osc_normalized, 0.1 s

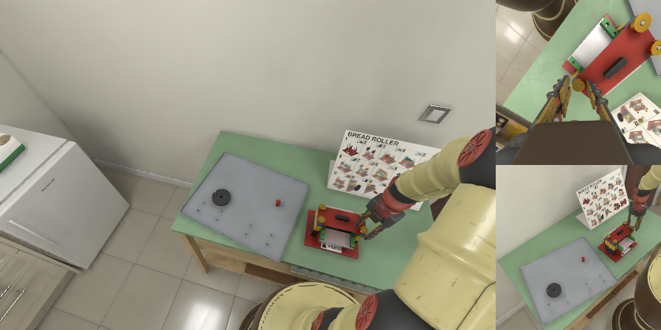R 355 -269 169, 0 0 -100, 90 44 0, 36. Base. Camera 51 184 975, 62 -4 -79, -6 -100 0

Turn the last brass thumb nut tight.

[0.000, 0.000, 0.002, 0.001, -0.003, 0.015, 0.46, 0.000, 0.000, 0.000]
